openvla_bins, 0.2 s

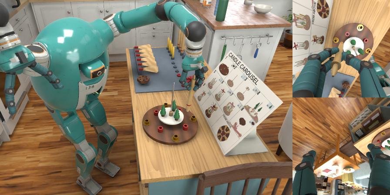R -323 -5 656, 27 87 40, 58 -48 66, 126, tips 0 -75 146, 12 74 147, -12 74 147. L 183 -43 920, 5 80 60, -93 26 -27, 0, tips 0 8 144, 12 -13 146, -12 -1 144. Base. Camera 728, 1 -80 -60

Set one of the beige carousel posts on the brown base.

128 128 128 128 128 128 255 128 128 128 128 128 128 128 128 128 121 153 116 127 129 127 0 128 128 128 128 128 128 128 128 128 128 128 128
